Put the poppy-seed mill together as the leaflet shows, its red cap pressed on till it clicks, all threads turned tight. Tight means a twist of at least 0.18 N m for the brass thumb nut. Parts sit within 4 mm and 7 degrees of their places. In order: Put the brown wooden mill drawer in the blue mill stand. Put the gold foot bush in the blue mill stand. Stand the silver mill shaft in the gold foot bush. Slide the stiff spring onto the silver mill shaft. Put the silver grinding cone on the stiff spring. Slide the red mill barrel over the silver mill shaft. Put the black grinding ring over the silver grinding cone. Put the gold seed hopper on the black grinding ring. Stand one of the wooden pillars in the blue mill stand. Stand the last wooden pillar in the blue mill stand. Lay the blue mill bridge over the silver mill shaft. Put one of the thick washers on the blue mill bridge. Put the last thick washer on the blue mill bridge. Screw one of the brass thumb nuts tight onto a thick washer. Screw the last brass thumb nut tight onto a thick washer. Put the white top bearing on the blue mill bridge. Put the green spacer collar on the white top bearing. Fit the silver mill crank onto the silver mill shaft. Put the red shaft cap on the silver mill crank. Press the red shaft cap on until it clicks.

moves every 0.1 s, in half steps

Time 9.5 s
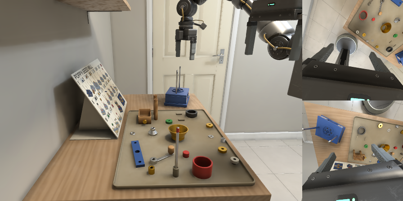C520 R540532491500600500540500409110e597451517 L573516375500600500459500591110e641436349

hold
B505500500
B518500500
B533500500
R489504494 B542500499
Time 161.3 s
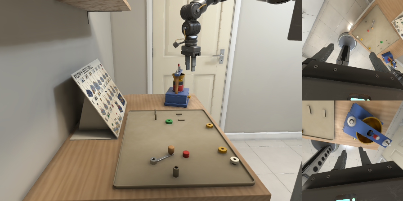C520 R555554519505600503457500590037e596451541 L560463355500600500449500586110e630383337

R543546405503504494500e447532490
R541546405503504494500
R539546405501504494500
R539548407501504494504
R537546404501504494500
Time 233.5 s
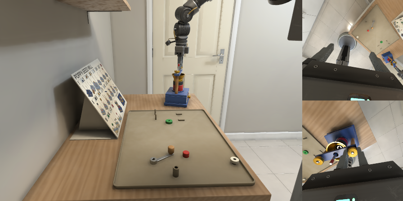C520 R544554545500600500543500590027e591444539 L560463355500600500449500586110e630384337

R500500500500606500500e513522508
R500500500500608500500
R500500500500608500500
R500500500500606500500
R500500500500608500500
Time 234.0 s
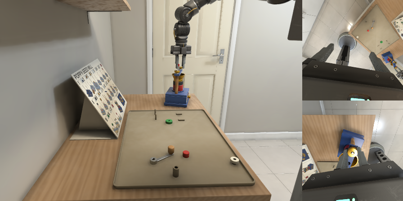C520 R544554545500600500599500516027e594448540 L560463355500600500449500586110e630383337

R500500500500608500500e511520506
R500500500498606500500
R500500500498608500500
R500500500500608500500
R500500500500608500500
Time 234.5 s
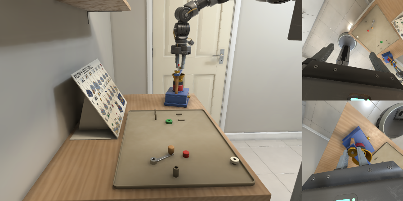C520 R544554545500600500568500427027e596453541 L560463355500600500449500586110e630383337

R500500500500606500500e508520503
R500500500500606500500
R500500500500606500500
R500500500500606500500
R500500500500608500500e508522503
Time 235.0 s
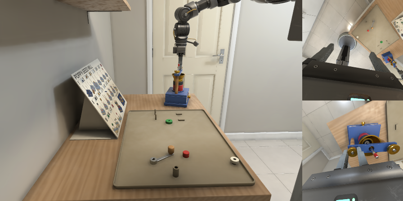C520 R544554545500600500479500402027e598457542 L560463355500600500449500586110e630384337

R500500500500606500500
R500500500500606500500
R500500500500600500500
R500500500500564500500
hold
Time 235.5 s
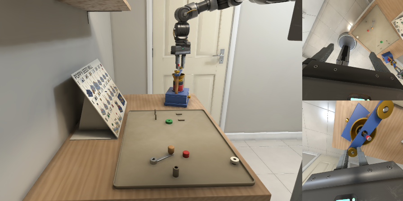C520 R544554545500600500413500451027e599461543 L560463355500600500449500586110e630384337

R500500500500504500500
hold
R500500500500500500510
R500500500500500500508
R500500500500492500500
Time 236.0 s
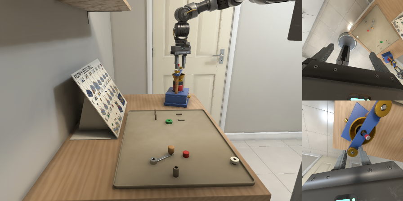C520 R543555545500600500412500453035e599461543 L560463355500600500449500586110e630384337

R500500500500456500500e502500502
R500500498500416500500
R502500498500396500500
R502500498500392500500
R500498500500392500500
